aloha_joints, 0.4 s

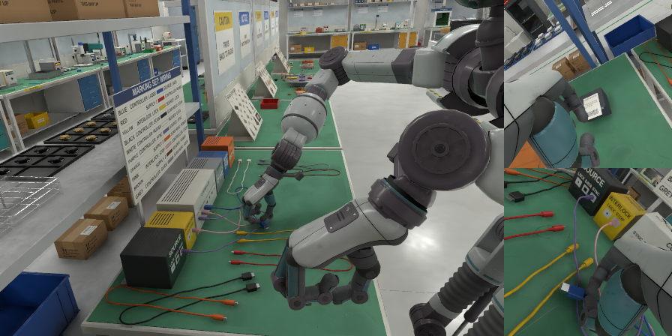R joints 106 51 -123 112 35 -35 65, 643 -163 14, 0 0 -100, 88 48 0, 0, tips 24 47 133, 28 66 135, 9 54 88. L joints 118 106 -94 136 67 -68 44, 467 493 309, 0 1 -100, -98 -18 -1, 10, tips 24 -37 133, 26 -80 135, 9 -54 93. Torso joints 512. Base. Camera 495 863 675, 14 -90 -40, -99 -14 -5
[2.067, 1.850, -1.637, 2.370, 1.172, -1.185, 0.762, 0.08, 0.024, -0.037, 0.133, 0.026, -0.080, 0.135, 0.009, -0.054, 0.093, 1.857, 0.891, -2.139, 1.962, 0.608, -0.614, 1.136, 0.00, 0.024, 0.047, 0.133, 0.028, 0.066, 0.135, 0.009, 0.054, 0.088, 0.512, 0.000, 0.000, 0.000]

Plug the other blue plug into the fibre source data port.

[2.067, 1.850, -1.637, 2.368, 1.173, -1.184, 0.761, 0.08, 0.024, -0.037, 0.133, 0.026, -0.080, 0.135, 0.009, -0.054, 0.093, 1.893, 0.859, -2.067, 2.046, 0.623, -0.861, 1.350, 0.00, 0.025, 0.051, 0.131, 0.028, 0.062, 0.133, 0.009, 0.054, 0.085, 0.512, 0.000, 0.000, 0.000]
